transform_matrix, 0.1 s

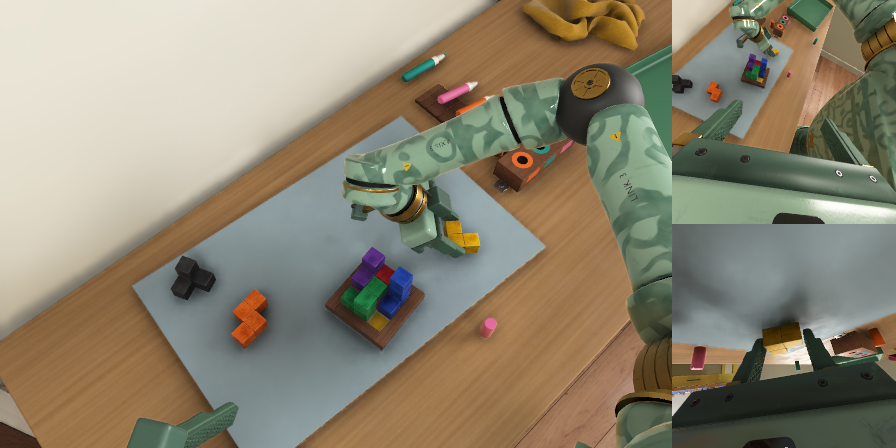R 383 -432 34, -52 -38 -77, 59 -80 0, 53. L 357 20 347, -12 -73 -67, -99 7 11, 110. Base. Camera 266 57 848, 30 -42 -86, -83 -55 -2
right matrix: 0.614 0.594 -0.519 0.383 0.457 -0.804 -0.380 -0.432 -0.643 -0.004 -0.765 0.034; gripper: 0.053
left matrix: 0.032 -0.992 -0.121 0.357 -0.678 0.067 -0.732 0.020 0.735 0.105 -0.670 0.347; gripper: 0.110
base: 0.000 0.000 0.000

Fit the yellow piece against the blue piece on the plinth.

right matrix: 0.614 0.595 -0.519 0.384 0.457 -0.804 -0.380 -0.432 -0.643 -0.004 -0.766 0.035; gripper: 0.043
left matrix: 0.032 -0.992 -0.121 0.357 -0.677 0.067 -0.732 0.020 0.735 0.105 -0.670 0.347
